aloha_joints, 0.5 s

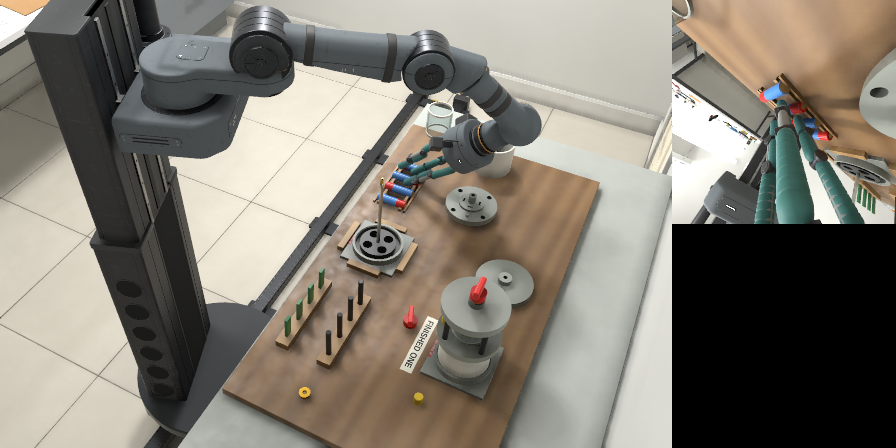R joints -1 -8 90 44 -13 105 -103, 492 147 51, -66 24 -71, 66 -24 -71, 30. Torso joints 907. Base. Camera 482 -1013 1070, -9 69 -72, 99 13 0
[-0.011, -0.143, 1.579, 0.769, -0.230, 1.836, -1.798, 0.23, 0.907, 0.000, 0.000, 0.000]

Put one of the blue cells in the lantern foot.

[-0.019, -0.132, 1.617, 0.721, -0.237, 1.847, -1.801, 0.23, 0.908, 0.000, 0.000, 0.000]
